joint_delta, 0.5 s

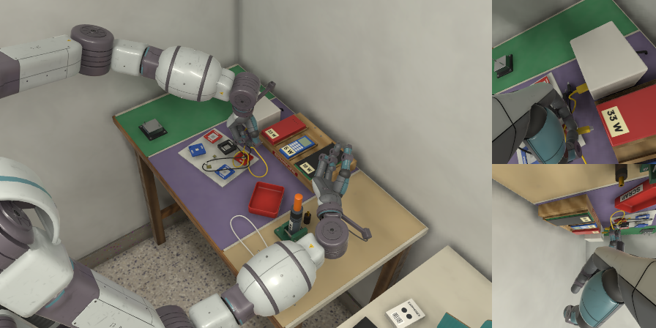R joints 34 16 -2 78 -72 54 -51, 849 -193 259, 68 38 62, 7 81 -58, 13, tips 22 35 153, 23 82 155, 9 54 93. L joints 80 28 -88 71 -111 82 -32, 788 125 43, 13 -47 -87, 17 -86 49, 0, tips 25 -48 134, 28 -65 136, 9 -55 85. Torso joints 552. Base. Camera 87 -815 1234, 40 55 -74, 82 -58 1

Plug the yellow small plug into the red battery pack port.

R500500500500500500500501t500500500i499501500m500500500 L505493470531414494598500t500491495i501509494m500499494 B500500500
